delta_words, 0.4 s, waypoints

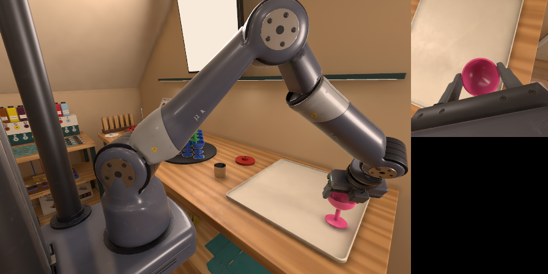R 400 345 473, 17 82 55, 95 0 -30, 71. Base. Camera 445, -1 30 95, 100 2 0

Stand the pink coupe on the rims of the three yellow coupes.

R left 31 up 66 away 36 tipaway 0 close 6 B500500500
